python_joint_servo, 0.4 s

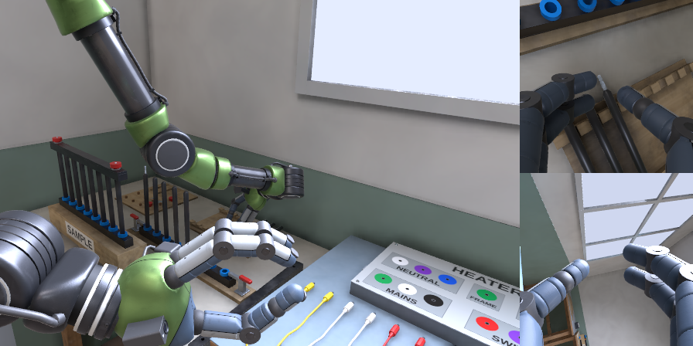R joints 0 -48 141 0 -28 0, 405 -221 422, 97 0 25, -25 0 97, 30, tips 0 -24 146, 12 23 147, -12 23 147. L joints 23 19 56 -60 -101 -104, 366 493 107, -61 8 -79, -25 93 29, 18, tips 0 18 145, 12 -17 146, -12 -17 147. Torso joints 751. Base. Camera 357 -504 619, 8 94 -34, 100 -8 3
right.servo_j([-0.001, -0.840, 2.460, -0.007, -0.491, 0.009])
right.gripper.move(0.030)
right.move_thumb(0.000, -0.024, 0.146)
right.move_index(0.012, 0.023, 0.147)
right.move_middle(-0.012, 0.023, 0.147)
left.servo_j([0.405, 0.327, 0.977, -1.048, -1.762, -1.813])
left.gripper.move(0.018)
left.move_thumb(0.000, 0.018, 0.145)
left.move_index(0.012, -0.017, 0.146)
left.move_middle(-0.012, -0.017, 0.147)
torso.move(0.751)
base.move(0.000, 0.000, 0.000)

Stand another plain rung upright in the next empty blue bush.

left.servo_j([0.495, 0.319, 1.061, -0.898, -1.709, -1.621])
left.gripper.move(0.019)
left.move_thumb(0.000, 0.019, 0.145)
left.move_index(0.012, -0.017, 0.147)
